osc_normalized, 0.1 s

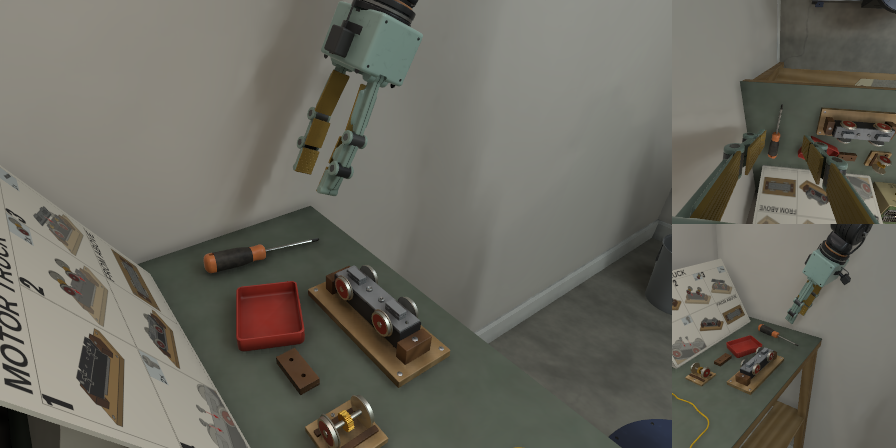R 616 -630 154, 42 -6 -91, 9 100 -2, 71. Camera 976 -64 477, -48 -69 -54, -82 57 0

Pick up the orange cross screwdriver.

[0.083, -0.023, -0.002, 0.010, -0.028, -0.009, 0.19]
